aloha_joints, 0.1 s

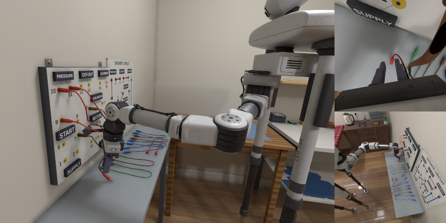R joints -60 80 87 87 -76 -80 130, 832 155 870, 21 -4 -98, 40 -91 12, 26. Torso joints 660. Base. Camera 618 771 1247, 0 -97 -24, -100 -1 6
[-1.055, 1.392, 1.516, 1.521, -1.328, -1.404, 2.261, 0.24, 0.660, 0.000, 0.000, 0.000]

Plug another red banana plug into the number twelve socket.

[-1.034, 1.424, 1.622, 1.630, -1.115, -1.402, 2.116, 0.24, 0.660, 0.000, 0.000, 0.000]
